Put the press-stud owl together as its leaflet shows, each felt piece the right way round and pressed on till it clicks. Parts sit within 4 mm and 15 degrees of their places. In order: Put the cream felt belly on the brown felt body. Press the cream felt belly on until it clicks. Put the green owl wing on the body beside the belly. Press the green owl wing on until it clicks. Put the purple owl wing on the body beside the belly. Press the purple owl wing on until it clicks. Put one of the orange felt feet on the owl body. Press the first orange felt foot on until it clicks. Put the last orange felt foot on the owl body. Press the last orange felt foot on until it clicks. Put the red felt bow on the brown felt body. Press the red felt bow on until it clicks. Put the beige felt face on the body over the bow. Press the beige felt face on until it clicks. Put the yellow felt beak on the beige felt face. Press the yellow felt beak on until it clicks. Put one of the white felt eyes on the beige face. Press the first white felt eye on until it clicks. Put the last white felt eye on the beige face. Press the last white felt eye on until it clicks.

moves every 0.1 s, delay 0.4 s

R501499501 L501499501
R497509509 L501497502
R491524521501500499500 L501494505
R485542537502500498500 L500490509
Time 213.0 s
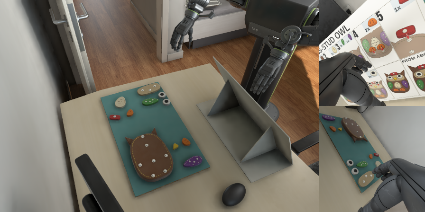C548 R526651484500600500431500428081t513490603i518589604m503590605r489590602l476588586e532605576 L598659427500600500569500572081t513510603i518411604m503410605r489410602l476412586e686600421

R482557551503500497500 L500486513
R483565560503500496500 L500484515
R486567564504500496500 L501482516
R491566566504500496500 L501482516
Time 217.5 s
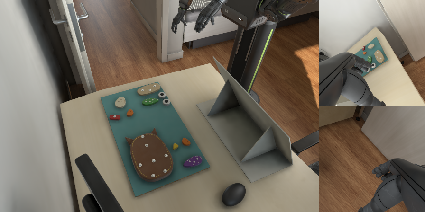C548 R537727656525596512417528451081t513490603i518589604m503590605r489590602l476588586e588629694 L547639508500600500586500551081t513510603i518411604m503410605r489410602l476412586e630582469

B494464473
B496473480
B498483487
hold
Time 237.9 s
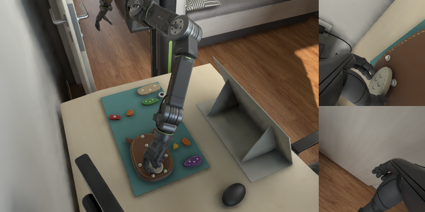C548 R402718641527596508410528466081t513490603i518589604m503590605r489590602l476588586e459621674 L495691354516597482573501569040t513488604i520434605m505437604r492466551l482467546e520608436

L499492513500533500500m500499501r500499500l500499500
L498497512501531500500i499504499r500500501l500500502
L498499511501526500500t501498500i499504499r500500502
L497500508501517500500r500501503l500501502
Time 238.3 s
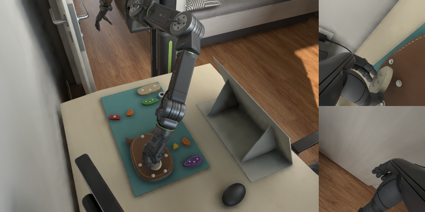C548 R402718641527596508410528466081t513490603i518589604m503590605r489590602l476588586e459621674 L494685354516597481579500562031t512483604i520436606m505442604r492465549l482466544e522606438

Li500503500l500501502
Lt500498500r500500502
Lr500500502l500500502
hold
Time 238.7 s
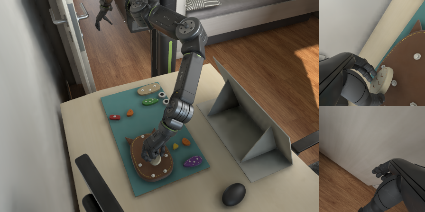C548 R402718641527596508410528466081t513490603i518589604m503590605r489590602l476588586e459621674 L494683358509597477595499533033t513485604i520437605m505442605r492465549l482466545e527612440

hold
L502503500498499505500r500500501
L503506501496499510500t500498500l501500501
L505509501494499515500
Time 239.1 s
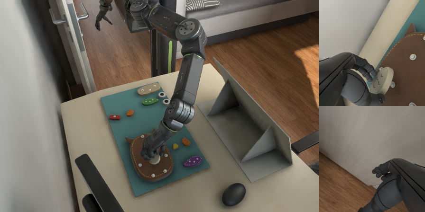C548 R402718641527596508410528466081t513490603i518589604m503590605r489590602l476588586e459621674 L493683359507597477597499525034t513486604i520438606m505442605r492466553l482467548e527613440

L505512502494499516500
L504514502495499514500
L503515501496499510500
L501513501t500499500i500499500m500497501
L499510501t500502500i500495500m500494501r500500501l500500501
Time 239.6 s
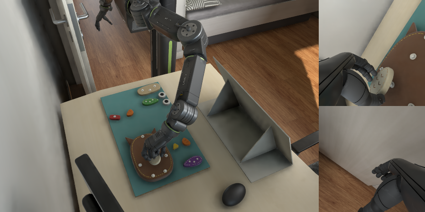C548 R402718641527596508410528466081t513490603i518589604m503590605r489590602l476588586e459621674 L494684359499596474596508526034t512486605i520438606m505442605r492466554l482467549e529616441

L499506501
L499502500500500501500m500496500
hold
hold
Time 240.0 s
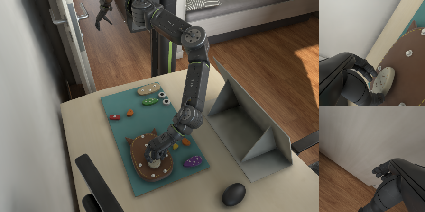C548 R402718641527596508410528466081t513490603i518589604m503590605r489590602l476588586e459621674 L495689359487594469594522526032t513485605i520440605m505441605r492466554l482467549e532623443

hold
hold
L499499500i500499500m500499500
L499497500t500506500i500493500m500494500
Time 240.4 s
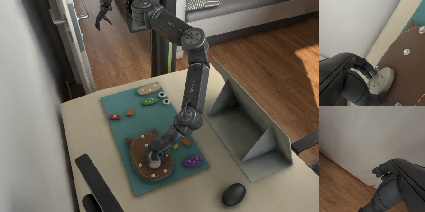C548 R402718641527596508410528466081t513490603i518589604m503590605r489590602l476588586e459621674 L495690359486594469594523526039t512487605i520435605m505435605r492466555l482467550e531625443

L498494500501499496500t500508500i500490500m500492500
L498491501503498492500i500493500m500494500
L497489502504496487500t500503500i500498500
L495489502505496484500
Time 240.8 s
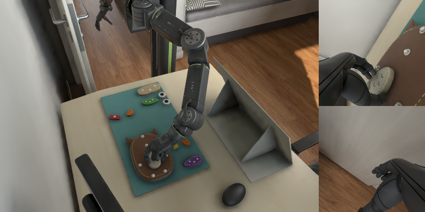C548 R402718641527596508410528466081t513490603i518589604m503590605r489590602l476588586e459621674 L495690359486594469594523526039t512487605i520435605m505435605r492466555l482467550e531625443

L495491502505496485500
L495495501504497489500
L497497501502498493500
L498499500
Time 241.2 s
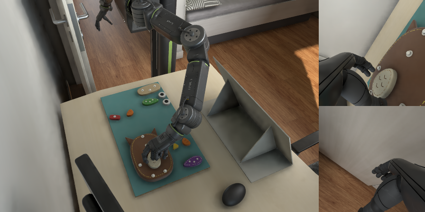C548 R402718641527596508410528466081t513490603i518589604m503590605r489590602l476588586e459621674 L494688359491595470594518528054t512494605i520426605m505428605r492466555l482467550e531620443

hold
hold
hold
L499499501502496501500t500497500i500502500m500503500
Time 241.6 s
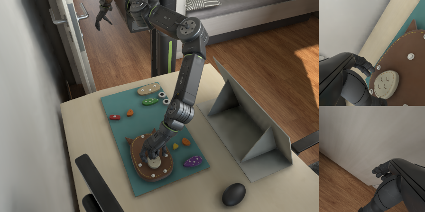C548 R402718641527596508410528466081t513490603i518589604m503590605r489590602l476588586e459621674 L494686360506597475595502532054t512494605i520427606m505427605r492466555l482467550e528612441

L499499501504493501500t500492500i500508500m500508500
L499499500506490502500t500488500i500511500m500512500
L499500500506489502500t500489500i500512500m500512500
L499500500506489503500t500489500i500512500m500512500
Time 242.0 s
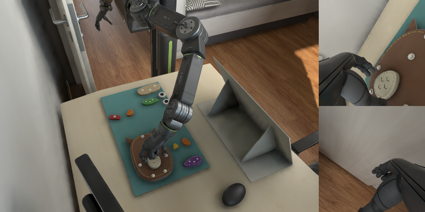C548 R402718641527596508410528466081t513490603i518589604m503590605r489590602l476588586e459621674 L493686360508597476594500533054t512494605i520427606m505427605r492466555l482467550e527612441

L499500500506489503500t500490500i500513500m500512500
L499500500506489503500t500490500i500506500m500506500
L499500500505489503500t500496500i500506500m500505500
L499501500505489503500t500496500
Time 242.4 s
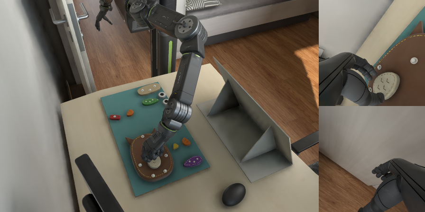C548 R402718641527596508410528466081t513490603i518589604m503590605r489590602l476588586e459621674 L493686360508598482591500542030t512482605i520439606m505440605r492466555l482467550e526611440

L499502501505489504500t501496499i499505499m500504499
L499503501506489504500t500498500i500501500m500501500
L499503500506488504500t500499500
L499503500505488504500i500499500m500499500
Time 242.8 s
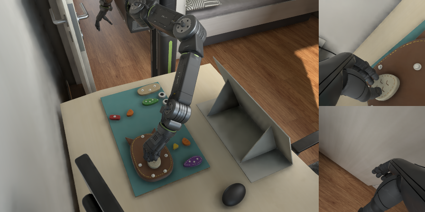C548 R402718641527596508410528466081t513490603i518589604m503590605r489590602l476588586e459621674 L493686360507599489585500553011t512473605i520449606m505449606r492466555l482467550e525609439

L500504500504489504500
L499507501503492503500
L500510501
L499512501
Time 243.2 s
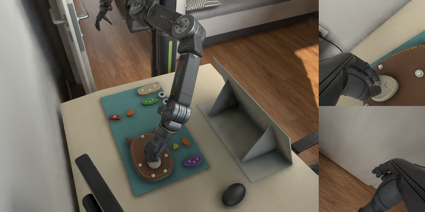C548 R402718641527596508410528466081t513490603i518589604m503590605r489590602l476588586e459621674 L493687360503600496577500563007t513471605i520451606m505451606r492466555l482467550e524609439

L499512500
L499513500
Li501500500
hold
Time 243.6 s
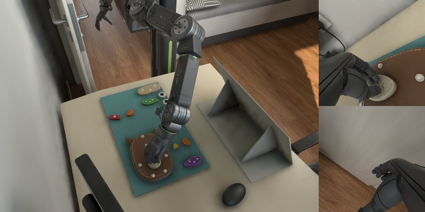C548 R402718641527596508410528466081t513490603i518589604m503590605r489590602l476588586e459621674 L493689360500600500572500570007t513471605i520451605m506451605r492466555l482467550e523609438

hold
hold
L499499499t501508500i500493500m500493500
L498488501501503500500t502516500i501486500m500486500e506493506
L497482512501512501500t502524500i502478500m499479500
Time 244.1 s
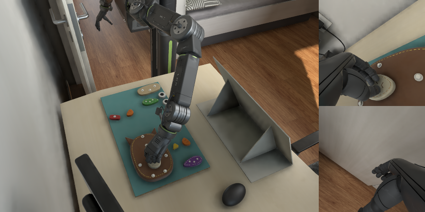C548 R402718642527596508410528466081t513490603i518589604m503590605r489590602l476588586e459621674 L493689361500600499571500570006t512470604i520451605m505451605r492466555l482467550e523610438

L497479527502523502500t501524499i499478499m499480499
L497484539503532502500t499518500i499483500m500484500
L496490543503537502500i499490500m500489500
L495495543504539502500
L495497544505541502500m500498500
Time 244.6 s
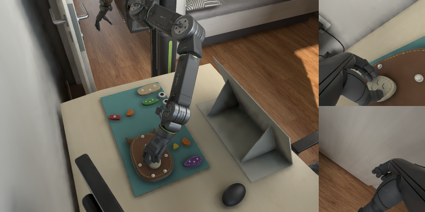C548 R402718641527596508410528466081t513490603i518589604m503590605r489590602l476588586e459621674 L492688361500600501574500568032t513483604i521438605m505438605r492466555l482467550e524608439

L495498544505541501500
L495499545505541501500e503506501
L494499546505541500500
L495500546505541499500
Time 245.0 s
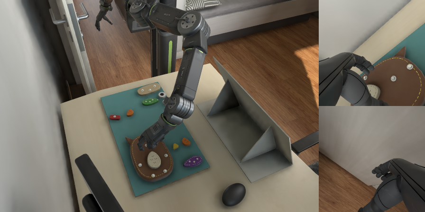C548 R402718641527596508410528466081t513490603i518589604m503590605r489590602l476588586e459621674 L491684374499600503593500537067t513500604i520421605m505421605r492466555l482467550e529608443

L495501546505541499500
L494501546505540498500
L494502546505540498500e492490496
L494502547505540497500e487483494
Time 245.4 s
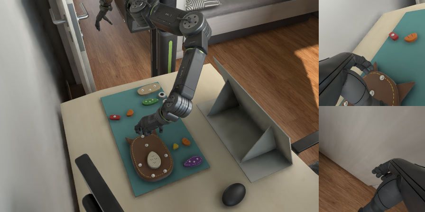C548 R402718641527596508410528466081t513490603i518589604m503590605r489590602l476588586e459621674 L489683388501600508600500494068t512501604i520421605m505421605r492466555l482467550e530609444

L494503547505540497500e482476493
L494504548504540497500e478473492
L494505549504539497500e475472492
L494505550504539496500e474474492
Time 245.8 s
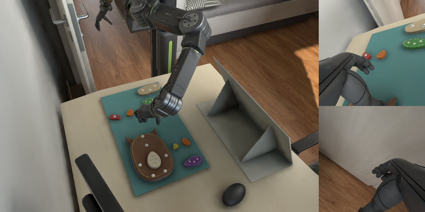C548 R402718641527596508410528466081t513490603i518589604m503590605r489590602l476588586e459621674 L488684400506599511590499457068t512501604i520421605m505421605r492466555l482467550e530608443

L493506551503538496500e477480493
L494507551502537496500e479484494
L494508547502531497500e481488494
L496508542502524498500e485492495
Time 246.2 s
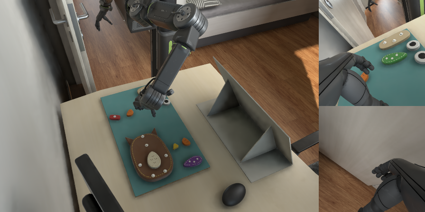C548 R402718641527596508410528466081t513490603i518589604m503590605r489590602l476588586e459621674 L486685417515598510559499420068t512501604i520421605m505421605r492466555l482467550e524600441

L497506529501515499500
hold
hold
hold
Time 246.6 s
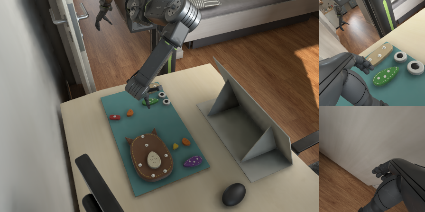C548 R402718641527596508410528466081t513490603i518589604m503590605r489590602l476588586e459621674 L484687432522597504524499403068t512501604i520421605m505421605r492466555l482467550e517593439

hold
hold
L500512501501501499500t500493500i500507500m500506500
L501522502t500488500i500513500m500511500
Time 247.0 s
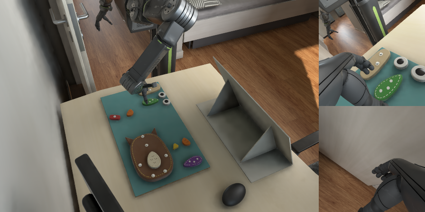C548 R402718641527596508410528466081t513490603i518589604m503590605r489590602l476588586e459621674 L483689439524597502511499401068t512501604i520421605m505421605r492466555l482467550e515592439

L501527502501502499500t500487500i500513500m500512500
L501525501t500488500i500513500m500512500
L500518501t500489500i500505500m500511500
L500511500t500495500i500505500m500505500
L500506501t500501500i500503500m500504500
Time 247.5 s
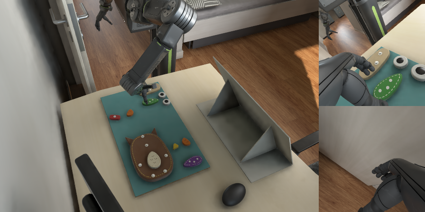C548 R402718641527596508410528466081t513490603i518589604m503590605r489590602l476588586e459621674 L483692440524597503510500400056t512495604i520427605m505426605r492466555l482467550e514594437

Lt500497500i499503500m500500499
Lt500491498i499505499m500503499r500500498l500500498
Lt501489498
Lt501488498i499507499m500505499r500500498
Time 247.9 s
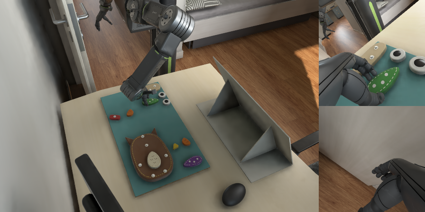C548 R402718641527596508410528466081t513490603i518589604m503590605r489590602l476588586e459620674 L483698440525597503509501400033t513484605i520438605m505439605r492466555l482467550e512599435

L500500500t501488498i499508499m500505499r500500498l500500498
Lt501489498r500500498
Lt501492499i500506499m500503500r500500498l501500498
L500498500r500500498l501499498
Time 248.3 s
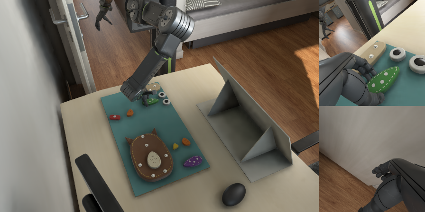C548 R402718641527596508410528466081t513490603i518589604m503590605r489590602l476588586e459621674 L483699440525597503509501400031t513483604i520438605m505440604r492466553l482467548e512599434

L500489500r500500498
L500478498500498500500t500491498i499507499m500504499r500500498l500500498
L499471491500487500500
L499471483500474500500r500499498l500500498
L499476477500463500500t502489498i499507499m500504499
L499481474500456501500t502488498l500499499
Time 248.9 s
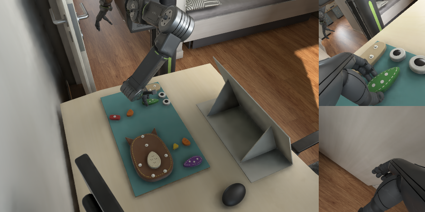C548 R402718641527596508410528466081t513490603i518589604m503590605r489590602l476588586e459621674 L483698440525597503509501400029t513482604i520440605m505442605r492466550l483466545e512599435

L500486473500452501500t502487497i499507498m500505498r499499499
L500488473500450500500t502489498e516494513
L500491473500450500500t501492499i499506499m500503499
L500492473500450500500t501493499i499505499
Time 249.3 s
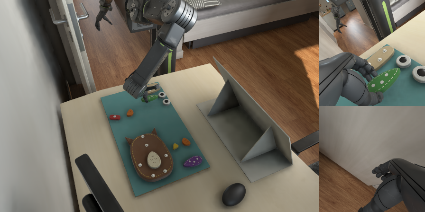C548 R402718641527596508410528466081t513490603i518589604m503590605r489590602l476588586e459621674 L483689436524597508530500405027t512482604i520441605m505443605r492465548l482466543e515593439

L501493473500450500500
L501494473499450500500t501494499i500504499m500502499
L501495473499450500500t501496499i500503499m500501499r500500501l500500501
L501495474499450500500m500501500r500500502l500500502
